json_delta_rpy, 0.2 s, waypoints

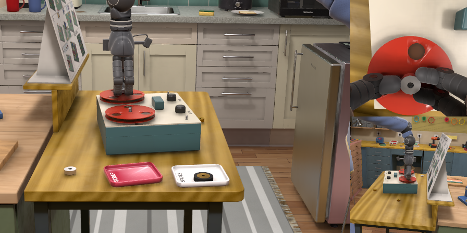R 793 -82 99, 0 0 -100, -36 93 0, 16, tips 0 -21 158, 15 18 160, -15 17 160. Base. Camera 355 1443 512, 18 -94 -29, -98 -19 2

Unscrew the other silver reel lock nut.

{"arm": {"position": {"x": 0.9, "y": 0.5, "z": -0.3}, "rotation": {"roll": 0.1, "pitch": 0.0, "yaw": 26.0}, "grip": 0.01, "thumb": {"thumb_x": 0.0, "thumb_y": 4.0, "thumb_z": -1.7}, "index": {"index_x": 0.0, "index_y": -5.8, "index_z": -2.3}, "middle": {"middle_x": 0.0, "middle_y": -3.0, "middle_z": -1.0}}}
